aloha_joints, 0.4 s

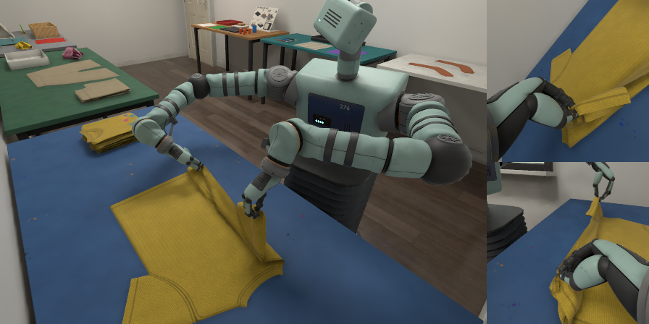R joints 74 74 -66 74 -75 111 96, 477 -308 57, -64 14 -76, 27 96 -5, 0, tips 12 39 102, 18 46 104, 4 47 105. L joints 104 42 -75 96 94 -90 95, 575 6 110, -10 2 -99, -97 21 11, 0, tips 14 -36 103, 19 -47 105, 4 -44 103. Torso joints 149. Base. Camera 959 270 582, -64 -51 -57, -62 78 0
[1.823, 0.733, -1.316, 1.677, 1.641, -1.574, 1.656, 0.00, 0.014, -0.036, 0.103, 0.019, -0.047, 0.105, 0.004, -0.044, 0.103, 1.289, 1.299, -1.156, 1.289, -1.311, 1.930, 1.680, 0.00, 0.012, 0.039, 0.102, 0.018, 0.046, 0.104, 0.004, 0.047, 0.105, 0.149, 0.000, 0.000, 0.000]

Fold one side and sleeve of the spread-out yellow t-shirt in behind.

[1.834, 0.780, -1.327, 1.799, 1.641, -1.599, 1.748, 0.00, 0.016, -0.060, 0.090, 0.016, -0.028, 0.096, 0.004, -0.038, 0.100, 1.245, 1.339, -1.136, 1.381, -1.283, 1.860, 1.728, 0.00, 0.016, 0.060, 0.090, 0.016, 0.030, 0.096, 0.004, 0.038, 0.100, 0.149, 0.000, 0.000, 0.000]
